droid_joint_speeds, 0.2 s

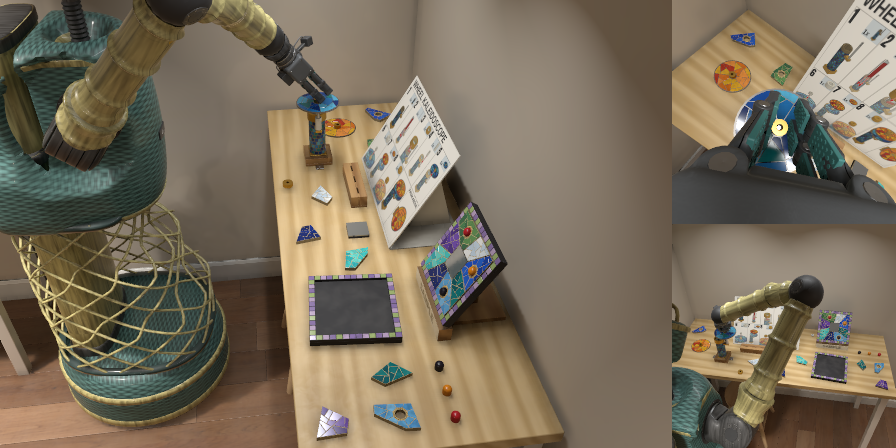R joints 143 22 53 128 -101 -40 -94, 629 74 1026, 56 29 -78, 44 -90 -1, 21. Torso joints 523. Camera 607 -1490 1808, 3 78 -62, 100 -4 0

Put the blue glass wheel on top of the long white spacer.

[-0.03, 0.00, 0.00, 0.00, -0.04, -0.01, 0.02, 1.00, -0.001]
